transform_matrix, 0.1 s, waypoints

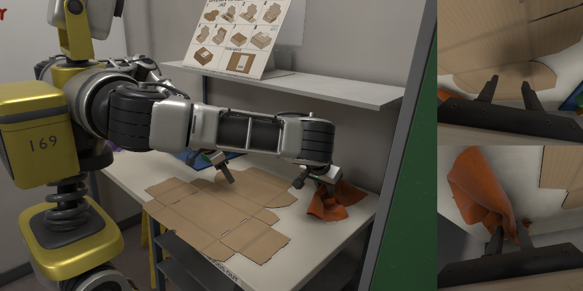R 640 -256 48, 54 3 -84, -6 100 0, 28. L 480 19 43, 42 -21 -88, 45 89 0, 50. Base. Camera -172 -666 550, 61 69 -39, 75 -66 0
right matrix: -0.841 -0.056 0.538 0.640 -0.048 0.998 0.029 -0.256 -0.539 -0.002 -0.842 0.048; gripper: 0.028
left matrix: -0.788 0.446 0.424 0.480 0.395 0.895 -0.208 0.019 -0.473 0.004 -0.881 0.043; gripper: 0.050
base: 0.000 0.000 0.000

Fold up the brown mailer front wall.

right matrix: -0.855 -0.057 0.516 0.618 -0.048 0.998 0.030 -0.253 -0.517 0.001 -0.856 0.080
left matrix: -0.789 0.446 0.422 0.480 0.395 0.895 -0.206 0.019 -0.470 0.004 -0.883 0.070
